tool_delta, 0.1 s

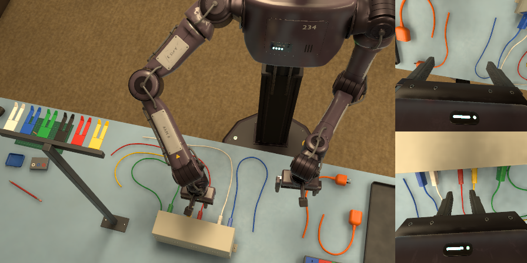R -106 1526 477, -2 100 -7, -97 0 23, 34. L 220 1437 488, 0 100 0, -99 0 13, 110. Base. Camera 1659, -7 89 45, 100 7 0

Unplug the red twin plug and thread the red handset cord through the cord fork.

R506499514500502501495 L500500500500500500500 B500500500
